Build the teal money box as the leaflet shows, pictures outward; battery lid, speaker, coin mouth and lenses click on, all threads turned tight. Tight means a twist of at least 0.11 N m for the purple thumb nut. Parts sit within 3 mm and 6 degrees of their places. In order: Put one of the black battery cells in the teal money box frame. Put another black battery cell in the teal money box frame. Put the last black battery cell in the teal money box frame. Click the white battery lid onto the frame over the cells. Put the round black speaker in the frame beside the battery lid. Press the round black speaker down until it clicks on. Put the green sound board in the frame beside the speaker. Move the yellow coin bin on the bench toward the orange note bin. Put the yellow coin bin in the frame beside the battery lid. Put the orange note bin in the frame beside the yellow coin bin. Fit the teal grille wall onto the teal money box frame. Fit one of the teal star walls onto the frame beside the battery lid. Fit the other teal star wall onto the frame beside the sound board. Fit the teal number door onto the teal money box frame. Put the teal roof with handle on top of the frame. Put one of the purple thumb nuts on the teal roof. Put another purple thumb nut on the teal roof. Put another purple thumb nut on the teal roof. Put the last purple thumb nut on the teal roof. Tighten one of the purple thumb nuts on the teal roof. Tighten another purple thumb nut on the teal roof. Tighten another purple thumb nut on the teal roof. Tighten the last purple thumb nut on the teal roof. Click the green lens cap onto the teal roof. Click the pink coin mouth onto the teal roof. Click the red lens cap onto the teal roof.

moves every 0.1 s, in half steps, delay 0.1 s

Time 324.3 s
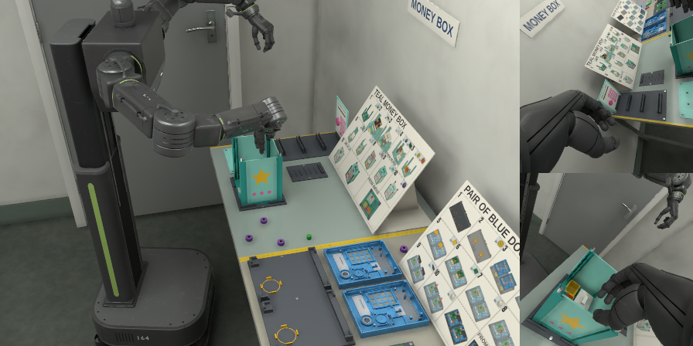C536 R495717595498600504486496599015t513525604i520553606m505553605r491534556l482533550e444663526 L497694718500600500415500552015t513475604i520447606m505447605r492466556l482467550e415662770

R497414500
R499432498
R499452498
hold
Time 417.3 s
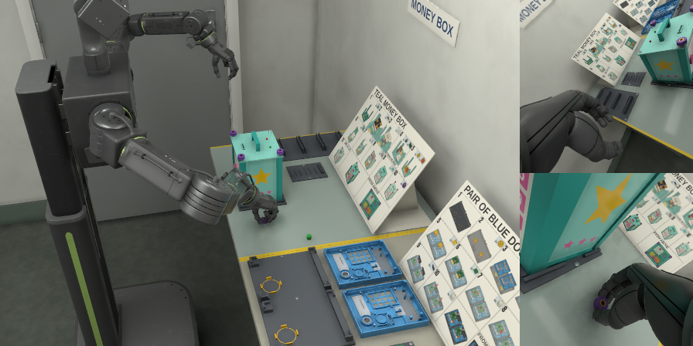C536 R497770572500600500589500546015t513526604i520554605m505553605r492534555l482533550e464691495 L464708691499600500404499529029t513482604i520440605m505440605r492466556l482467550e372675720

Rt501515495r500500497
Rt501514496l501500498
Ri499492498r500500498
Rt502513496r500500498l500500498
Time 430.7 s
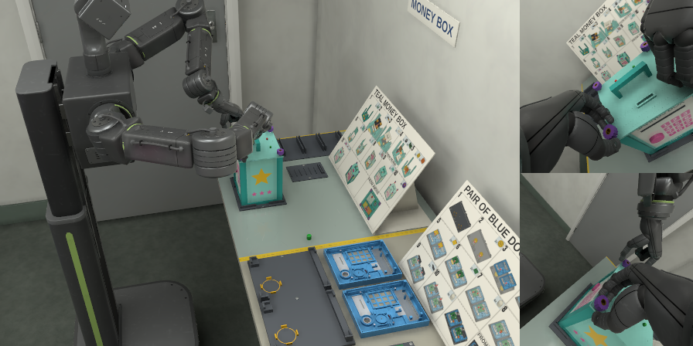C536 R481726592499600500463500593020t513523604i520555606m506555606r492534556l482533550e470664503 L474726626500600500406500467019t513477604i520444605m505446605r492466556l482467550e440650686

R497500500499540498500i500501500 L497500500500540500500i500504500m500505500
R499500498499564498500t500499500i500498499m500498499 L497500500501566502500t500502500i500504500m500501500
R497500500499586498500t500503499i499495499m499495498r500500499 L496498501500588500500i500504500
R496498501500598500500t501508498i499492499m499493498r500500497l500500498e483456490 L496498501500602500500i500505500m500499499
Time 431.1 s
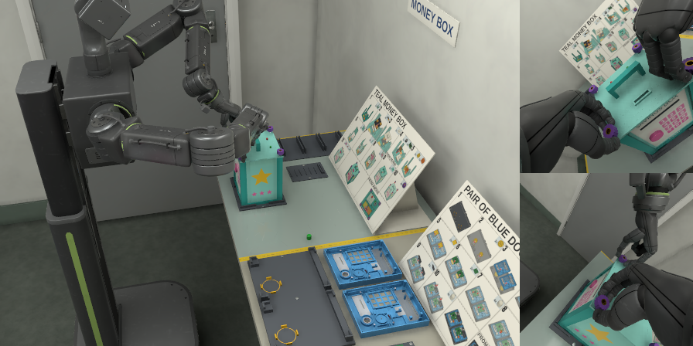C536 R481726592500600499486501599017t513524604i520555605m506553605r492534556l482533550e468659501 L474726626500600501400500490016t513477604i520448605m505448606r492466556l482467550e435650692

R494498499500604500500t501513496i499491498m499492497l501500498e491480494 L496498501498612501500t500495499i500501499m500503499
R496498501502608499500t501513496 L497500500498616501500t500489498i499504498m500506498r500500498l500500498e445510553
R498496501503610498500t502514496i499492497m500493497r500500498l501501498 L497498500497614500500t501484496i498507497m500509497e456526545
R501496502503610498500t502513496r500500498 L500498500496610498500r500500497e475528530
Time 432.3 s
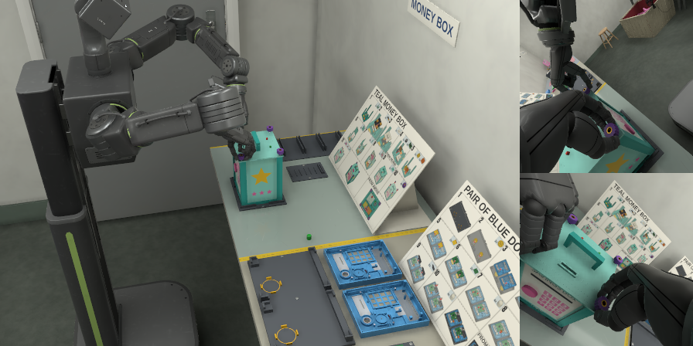C536 R481726592500600500599500511013t511525604i520551605m505550605r492534549l482533544e473647524 L474726626500600500500500600013t513475604i520448605m506450605r492466550l482467545e429666703

Lr500499498l500499499
hold
hold
Rt504514496m500494498r499501499l500501499
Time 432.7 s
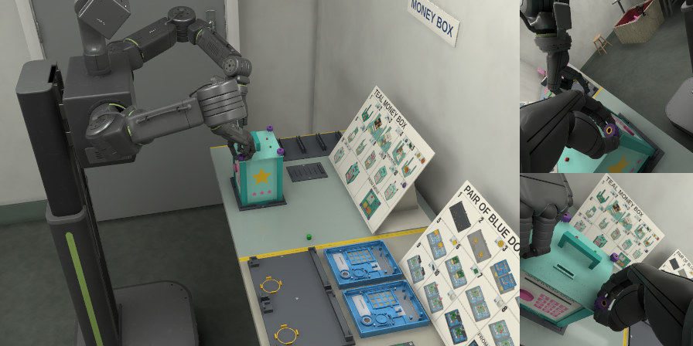C536 R481726592500600500600500508013t512525604i520551605m505550605r492535547l482534543e473647525 L474726626500600500503500600013t513475604i520448605m506450605r492466548l482466544e429666703

Rt502509498i499496499m500496499r500501500l500501500 Lt500491498i499504499m499505498
R498498501500496500500t500502500i500499500m500499500r500500501l500500501e496488501 L496498501502496499500t500498500i500501500m500501500
R498494501500490500500t500499500i500501500m500501500r500499500l500499501e492482496 L497494500502490499500t500501500i500499500m500499500
R498484501500476500500i500502500m500502500l500499500e485478479 L497484500500476500500t500502500i500499500m501498500
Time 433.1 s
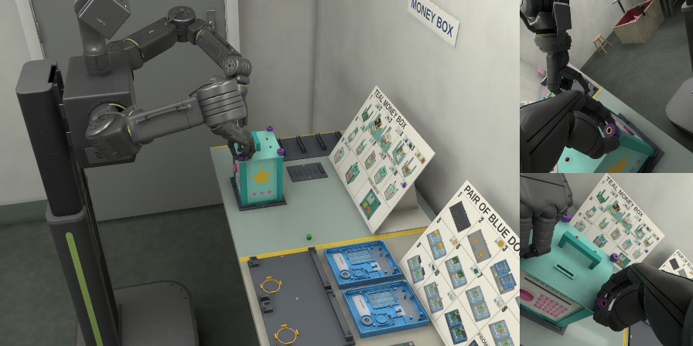C536 R481726592500600500600500509015t512524605i520552605m505551605r492535548l482535543e473645525 L474726626500600500502500600015t513476604i520447606m505449606r492466548l482466544e429666703

R497476500500458500500t500499500i500503500m500503500e481484455 L497476500500458500500t500502500i500498500
R499480498500432500500t500499499i500503500m500503499e477494428 L497480500500428500500t500502500i500498500m500498500
R498488497501410502500t500496500i500505500m500506500r500500502l501500501e472506415 L497488500502406499500t500504500i500494499m500493499r500500502l500500501
R498496497501396502500t501496500i500505500m500506500r500499503l500500501e476532402 L496496498500394500500t500503500m499492499r500502503l500500503e477442499
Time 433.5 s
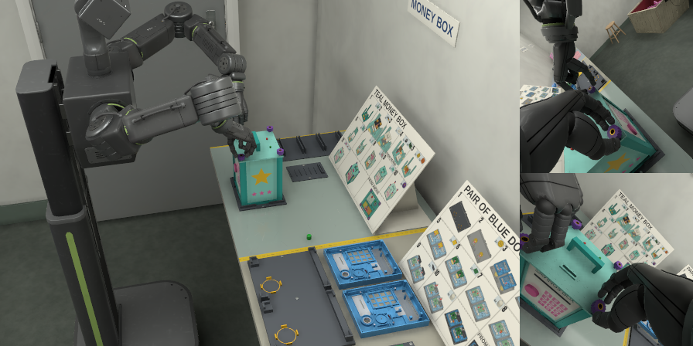C536 R481723592500600499594500535019t512522604i520555605m505554605r492534547l481534543e469643516 L474723626500600501474499597019t513478604i520445606m506446606r492466548l482466544e425658705

R498498497501392502500t501498500r500499506l501499504e476546407 L494498495498390501500i500496500m500495500r500501505l500501503e491488504
R498500497501392502500t501499500l500499503e482546425 L497498495497388500500t500501500r500500503l501502503e506520501
R500500497503394500500m500501500 L502496499498388497500r500500502l500502503
R501498502503396500500r500500502l500500501e494526470 L504494499498388494500r500500502
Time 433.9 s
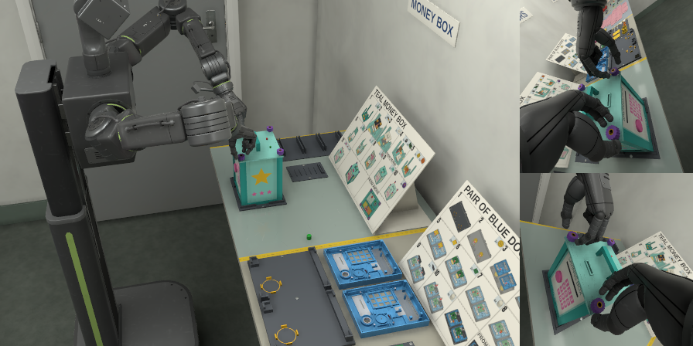C536 R480723591499600498556503583027t513519604i520559605m505559605r492533553l482533547e466649503 L473723626498600502422497563027t513480604i520440605m506440605r492467552l482467547e425657705

R502496503504394499500r500500502l500500501e507560475 L502494499499386496500e559492452
R502496503504390499500 L500496497500382497500l500499501e573462422
R500502500506394501500l500500501 L500502497500388497500r500500501e572438404
R497512500506412501500l500500501 L502512499500408497500e561432402
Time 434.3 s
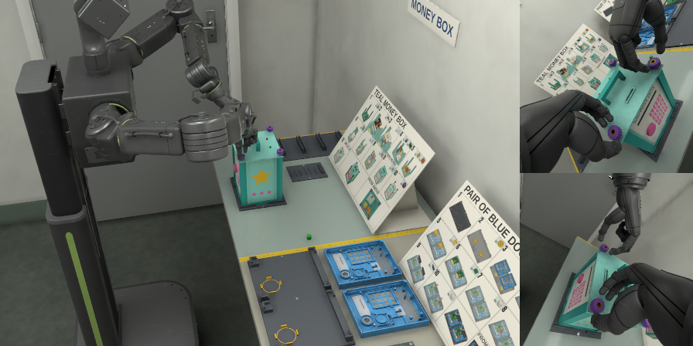C536 R481723592500600498499502600028t513519604i520559605m505559605r492533555l482533548e468659501 L473723626499600500400499503028t512480604i520440606m506440605r492467554l482468549e435653695

R494516499506436501500t500505500i499496500m500495500l501500502 L498518501502436499500t500496501i500506500m500506500r500499501l500500501e543442414
R494514502503462500500 L498514504502460499500e526458440
Ri500496500m500495500 L497508502502482499500t500496500i500506500m500506500e512472462
R497502502500498500500t500504500i500496500m500495500 L497504502502498499500t500494500i500506500m500506500e502478482
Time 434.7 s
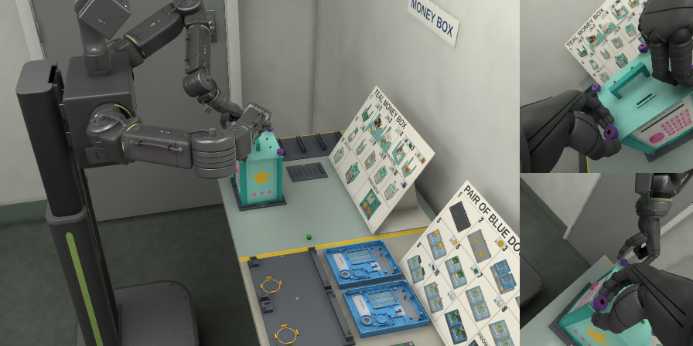C536 R481726592499600500464500593020t513523604i520556605m505555605r492533555l482533549e470665503 L474725625500600500406500467020t513478605i520445606m506445606r492466555l482467550e440645683

R497502500499518498500t500504500i500496500m500495500 L498500501500520500500t500494500i500506500m500506500e488484504
R499500498499544498500i500496500m500495500 L498500501501546502500t500499500i500506500m500501500
R499500498499570498500t500501500i500499500m500499500 L497500500501572502500t500495498i499502499m499503498
R497500500499592498500t501506498i499496499m500496498r500501499l500500499 L496500501500594500500t500489496i499504498m499505497r499500499l501499499
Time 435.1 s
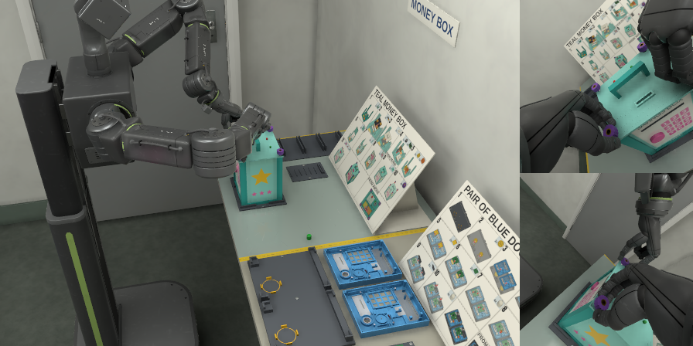C536 R481726592500600499477501597015t512525605i520554606m505553606r492533555l482533550e469662501 L474726626500600501402500481015t513476605i520449606m506448606r492466555l482467550e437643686

R497500500500604500500t501512496i499493497m500494496r500500498l500500498e484460491 L496500501500608500500t500484495i498506497m499508497r499500497l501500498e438540590
R496500501500608500500t502513495i498492497m499493496r500500497 L497498502498616501500t500484495i499508497m500508497e438548585
R497498502503610500500t501512496l500500498 L498498501497616500500l501500498e446552572
R497496502503608498500r500500498l500500498 L500498503497614500500m500509496r500500498l501500498e462532546
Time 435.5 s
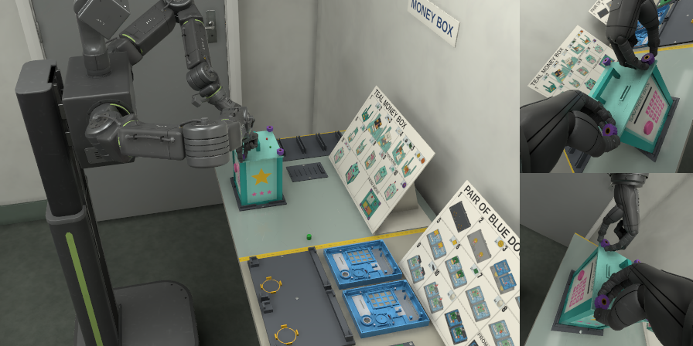C536 R481726591499600498534503594013t512527604i520554605m505552604r492533553l482533548e467657500 L473726626498600502408498540013t514474604i520449605m505448606r491466553l482467548e427649699

R500496503503606498500t502511497i499492498m500494498r500500498 L501498502496608498500r500500498e479532529
R500496503502604496500r500500498l501501498 L501498502496606498500r500500498l500500498e494558526
R500496503500604497500e535482578 L503498500496604498500
R500496503500598497500t502513496m500496498r500500498l500501498e529454597 L501496502494602499500t498486496r500500498l500500498
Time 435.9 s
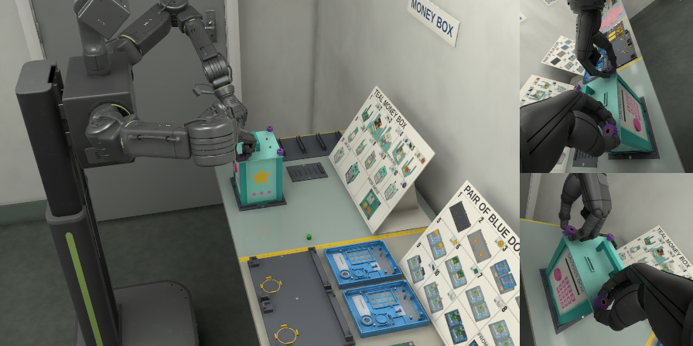C536 R481726591499600499581501558013t512526604i520553605m505551604r492533551l482534546e471658508 L473726626499600503449497586013t514474604i521449605m505448605r491466551l482467546e425657704

R500498503500590497500e518434607 L500496500494594499500
R498498501500568497500e507436590 L499496498494572499500
R497498500499544498500t503510497i499495499r500501499l500500499e500452563 L497498500497546500500t498488496i498506498m500507497r500500499l500500499
R499498498t502504499i500498499m500498499r500501500e495466535 Lt500495498i499502499m500503499
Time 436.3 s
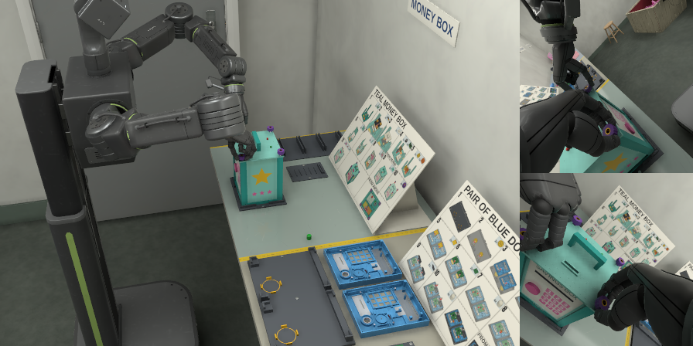C536 R481726592500600500599500514013t511526604i520552605m505552605r492533549l482534544e474648523 L474726626500600501496499600013t514474605i520450605m505448605r492466549l482467545e429665704

R499498498498504501500t501499500i500501500m500500501r500500501l500500501e493474517 L499498498500504500500t501500500i500499500m500499500r500500501l500500501
R500488500498484501500t501499500i500502500m500501500l500500501e489476491 L499488498500484500500t501501500i501499500m500499500r500500501l500500501
R498478501500464500500t501499500i500503500m500502500e483480465 L499478498500466500500t500502500i500498500m500498500
R497478500500436500500t501498500i500503500m500503499e477490436 L497478500500436500500t500502500i500498500m500498500
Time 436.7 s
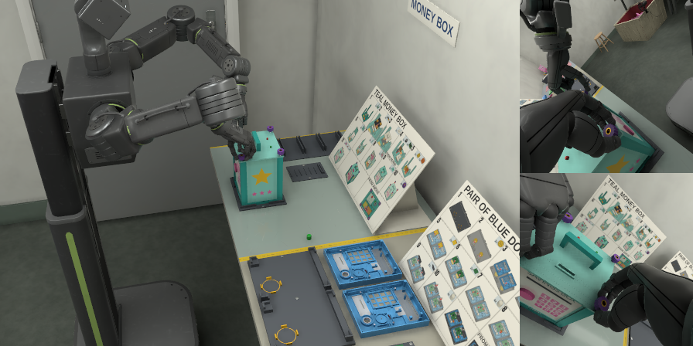C536 R481725592500600499599500514017t511524604i520554605m505553605r492534550l482534545e472644523 L474725626500600501497499600016t514476605i521447605m505446606r492466550l482467545e428664704

R498486497500412500500t500496500i500505500m500506500e472502415 L497486500502408499500t500505500i500494500m500495500e470442506
R498494497501396502500t500496500r500500502l501499502e471520406 L496494498500392500500t499504500i500494500m500495500r500500503l500500501e474442501
R498496497501392502500e475540405 L494496495498388501500e487474502
R498498497501392502500m500502500r500501504l500499502e480550419 L497496495497388500500i499498500r500500503e503502498
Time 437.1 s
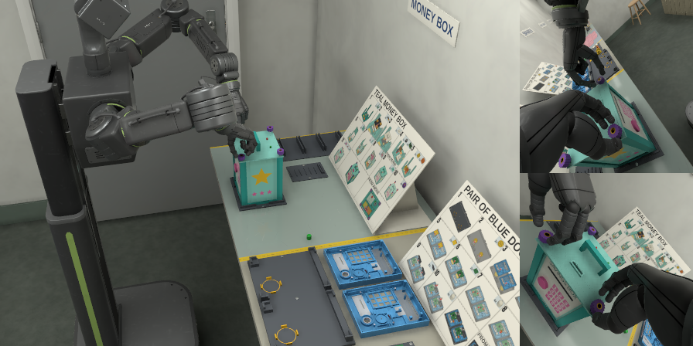C536 R481723592499600499581501559026t512520604i520559605m505558605r492533551l482534546e467646509 L473723626500600502449498586026t514480605i521442605m505441606r492467551l482467546e423655705

R499500498503394500500 L500496497498388497500t499501500r500499503l501500501
R500500500503394500500t501500500r499501503l500500501e490526465 L503496498497388495500r500500502l501500501
R502498503504394499500l500500501e504554475 L502496499499386496500r500500502
R502496503504392499500r500500501l500500501 L500496497499382496500l500500501e570468429
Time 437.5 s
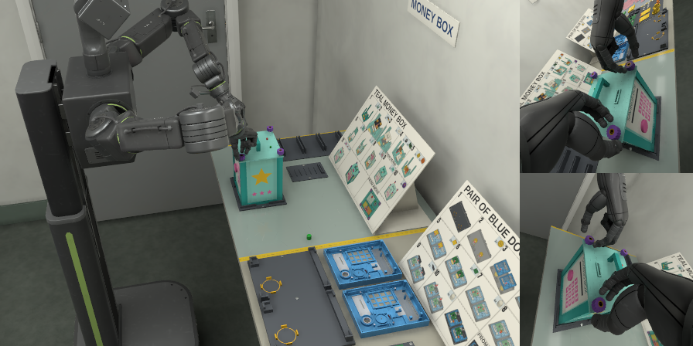C536 R481724591499600497532503595028t512519604i520559605m505559605r492534554l482533547e466652501 L473723626499600501408499538028t513481605i520440605m505441606r492466554l482467547e428657702

R500498500506392501500r500499501l500500501 L500500497500386497500l500500501e573436402
R499508498506408501500l500500501 L500510497500406497500l500500501e563426398
R496516501504430502500t500504500i500497500m500497500l500500502 L498516501502430499500t500495500i500505500m500505500l500500502e545436407
R494516502503456500500t500505500i500496500m500496500 L498516504502456499500t500494500i500506500m500506500l500500502e527454434
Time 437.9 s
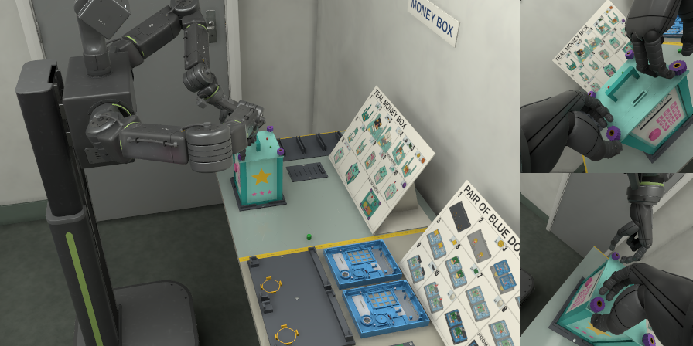C536 R481724591500600499476501597027t513519604i520559605m505559605r492534556l482533548e469663502 L474724625500600500402500480028t513481605i520440605m505441606r492466555l482467548e438647687

R495510503i500496500m500496500 Li500506500e513470459
R497504502500496500500t500504500i500496500m500496500 L498504504502494499500t500495500i500506500m500506500e504478478
R498500501500514500500t500504500i500496500m500496500 L498500501502514499500t500495500i500506500m500506500e492482496
R497500500500540500500i500496500m500496500 L497500500500540500500t500499500i500503500m500501500
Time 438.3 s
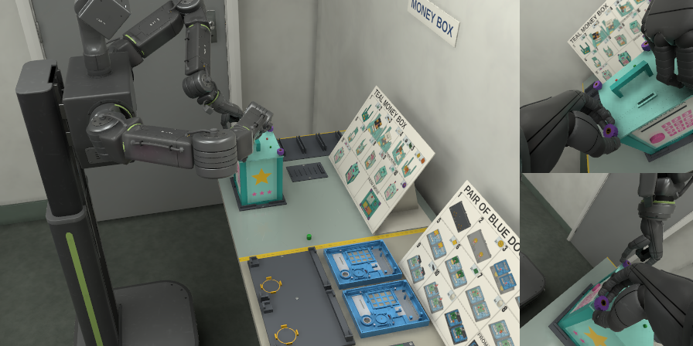C536 R481726592499600500464500593018t513524604i520555605m505554605r491534556l482533550e470665503 L474726626500600500406500467016t513475605i520447606m505447606r492466555l482467550e439643682

R497500500499564498500t500499500i499500500m500496500 L497500500501566502500t500493498i499503499m500503498
R497500500499588498500t500503499i499498499m500499499 L496500501501590502500t501487496i499505498m500505497r500500498l500500498e451522576
R497500500499600498500t501509497i499495498m500497498r500500498l501500499e483460490 L498500501500606500500t501484494i499507497m500507496l501500498e442544592
R496498501500608500500t501515496i499492498m500494497l501500498 L498500501497616500500r500500497e438554592
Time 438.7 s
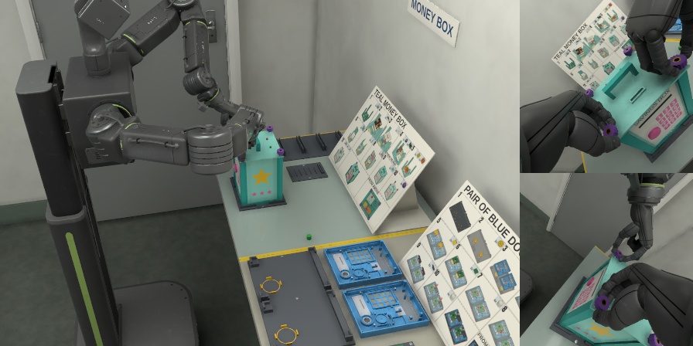C536 R481726592500600498501502600015t513525604i520554605m505553605r491534556l482533550e467658500 L473726626499600501400499505013t514474605i520448606m505448605r492466554l482467549e432645692

R497498502503612500500r500500497 L498500501497618500500t500485495i499509497m499508497l501499498e443558579
R498496501503610498500t502512496l501500498 L498498501497616500500r500500498e457550557
R500496503503608498500t503512496r500500498l500500498 L498498501499610498500i498509497r500500498l500500498e475540534
R500496503502608496500r500500498 L501498502496608498500e491552526
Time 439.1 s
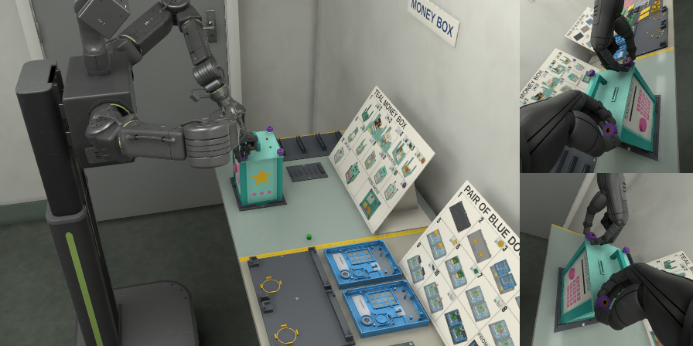C536 R481726591499600498559502581013t511527604i521553605m505553605r492533553l483533547e468658502 L473726626498600502425497566012t513473604i521448605m505448605r492466552l483466547e425653703

R500496503502606496500r500500498l500500498e536492580 L503498500496606498500m500509497r500500498l500500498
R500496503500600497500e530460596 L501498502494602499500
R500496503499592498500r500500498l500501498e520432606 L500496500496596501500r500500498l500499498
R500496500499570498500e508434592 L499496498496574501500
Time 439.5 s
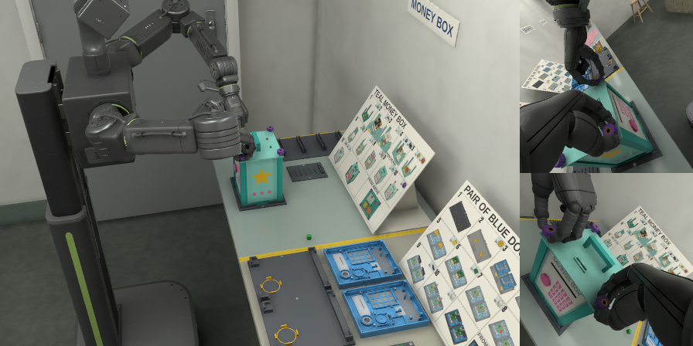C536 R481726592499600500594501535013t512527604i520553605m505552605r492533551l482533545e473654516 L474726626500600502474498597012t514473604i520448605m505448605r492467550l482466545e427662704

R500498500499548498500e501450568 L498498497496550501500
Rt504513496r500501498l500501498 L496498498498526501500t499485495m500507497r500499499l500499499
R499498498
hold
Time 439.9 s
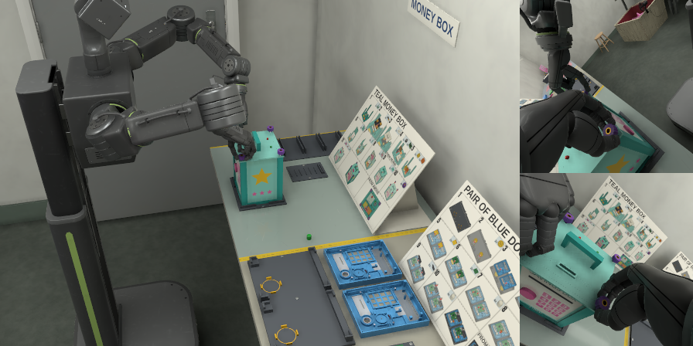C536 R481726592500600500600500509013t512526604i520552605m505552605r492534549l482535544e473648524 L474726626500600500503500600012t514474604i520449605m505449605r492466548l482465543e429666703

hold
Lr499499499
Rr500501499
Rt502509498i499496499m500497499r500501500 Lt500491497i499505498m500505498r500499500
